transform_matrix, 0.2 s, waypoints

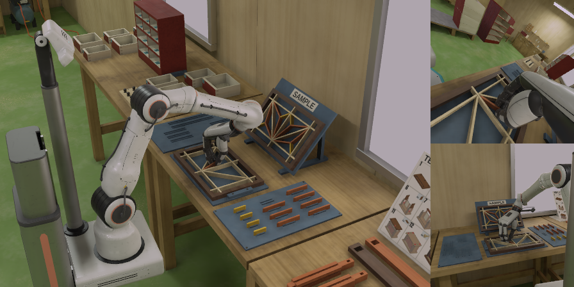R 506 240 24, -3 7 -100, -46 89 8, 0, tips 21 55 176, 33 76 178, 9 76 178, -14 61 79, -31 59 72. Base. Camera -160 -1535 1233, 30 80 -51, 93 -36 -2
matrix: -0.889 -0.457 -0.031 0.506 -0.458 0.886 0.072 0.240 -0.005 0.078 -0.997 0.024; gripper: 0.000; thumb: 0.021 0.055 0.176; index: 0.033 0.076 0.178; middle: 0.009 0.076 0.178; ring: -0.014 0.061 0.079; little: -0.031 0.059 0.072
base: 0.000 0.000 0.000

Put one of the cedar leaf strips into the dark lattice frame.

gripper: 0.001; thumb: 0.021 0.054 0.176; index: 0.033 0.077 0.178; middle: 0.009 0.077 0.178; little: -0.030 0.058 0.073
